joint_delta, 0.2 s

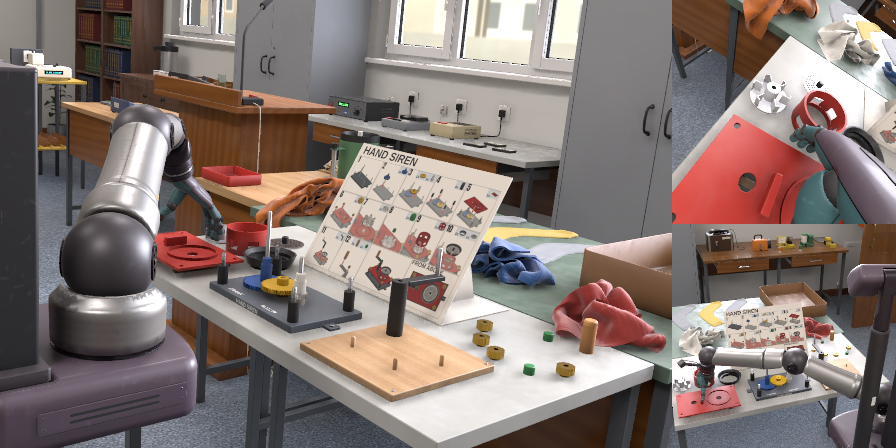R joints -58 72 -3 24 -15 67 66, 489 619 41, -23 14 -96, 97 -2 -23, 96, tips 15 -26 115, 21 119 115, 4 120 117, -13 120 113, -28 117 92. Torso joints 591. Base. Camera -333 -917 489, 61 75 -23, 78 -62 8

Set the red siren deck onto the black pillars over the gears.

R498505496518497476509500t500499500i500500501m500500500l500500500 B500500500
